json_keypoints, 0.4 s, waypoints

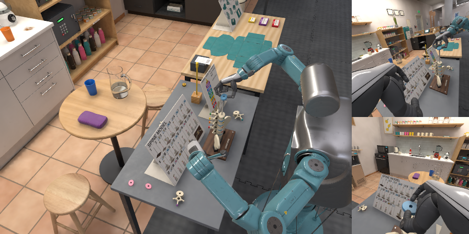R 515 -86 1084, 0 59 -81, 100 0 0, 16, tips 17 26 106, 17 69 109, 6 45 63. L 488 312 1119, -21 -43 -88, -81 57 -9, 30, tips 16 -16 107, 16 -78 107, 6 -43 74. Base. Camera 308 933 1988, 30 -64 -71, -92 -39 -4
{"right": {"points": [514.5, -156.5, 1181.0, 496.6, -85.9, 1083.9, 532.8, -85.9, 1084.0], "thumb": [16.9, 25.6, 106.0], "index": [17.3, 68.9, 108.5], "middle": [6.5, 44.6, 62.6]}, "left": {"points": [512.6, 363.8, 1223.9, 467.4, 326.3, 1116.3, 508.1, 297.7, 1120.8], "thumb": [15.9, -15.7, 107.2], "index": [15.9, -78.0, 107.4], "middle": [6.4, -43.1, 73.8]}, "base": [0.0, 0.0, 0.000]}

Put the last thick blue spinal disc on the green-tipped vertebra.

{"right": {"points": [514.6, -157.0, 1173.0, 504.6, -86.6, 1075.8, 525.5, -86.6, 1075.9], "thumb": [17.0, 30.9, 103.8], "index": [18.2, 62.6, 106.2], "middle": [6.5, 44.6, 62.5]}, "left": {"points": [512.6, 363.7, 1224.0, 467.5, 326.2, 1116.4, 507.9, 297.6, 1120.9], "thumb": [15.2, -15.3, 107.7], "index": [15.6, -78.0, 107.4], "middle": [6.4, -43.2, 73.4]}, "base": [0.1, -0.2, 0.000]}
